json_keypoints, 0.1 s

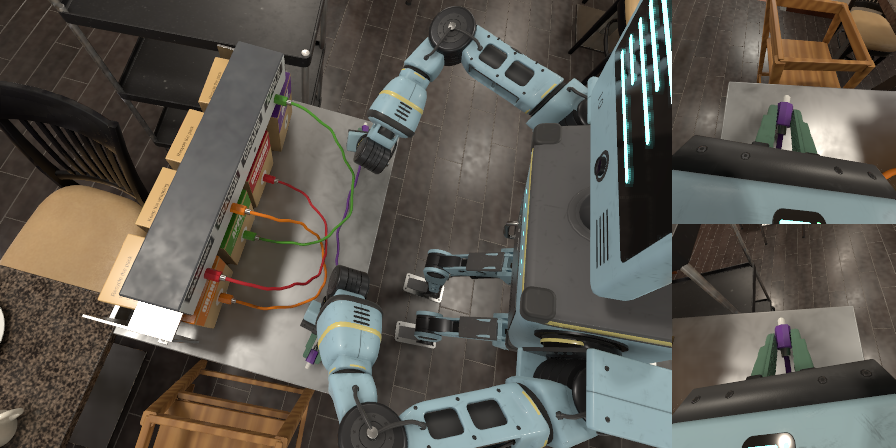R 484 -323 837, 14 -74 -66, -98 -17 -1, 20. L 469 301 837, 15 74 -66, 98 -20 -1, 20. Base. Camera 497 291 1717, 0 -34 -94, -97 -24 9
{"right": {"points": [467.5, -234.2, 915.6, 503.7, -319.5, 836.8, 463.9, -326.5, 836.5]}, "left": {"points": [451.5, 212.0, 916.2, 488.6, 296.6, 837.1, 449.5, 304.6, 837.4]}, "base": [0.0, 0.0, 0.000]}

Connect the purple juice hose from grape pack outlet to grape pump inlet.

{"right": {"points": [447.1, -228.6, 968.6, 480.8, -313.0, 889.7, 461.4, -318.2, 889.6]}, "left": {"points": [439.3, 207.9, 968.2, 474.9, 291.5, 889.2, 455.8, 297.4, 889.3]}}
